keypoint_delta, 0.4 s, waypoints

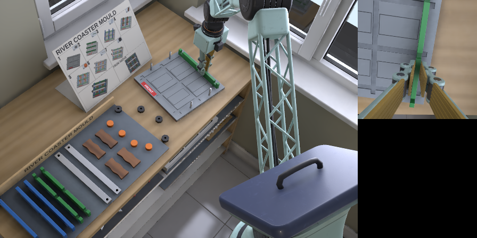R 240 1430 1235, -1 100 -1, 75 1 66, 11. Camera 2289, 8 83 56, 100 -9 0

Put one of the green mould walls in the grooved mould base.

R500507500508500506492500492
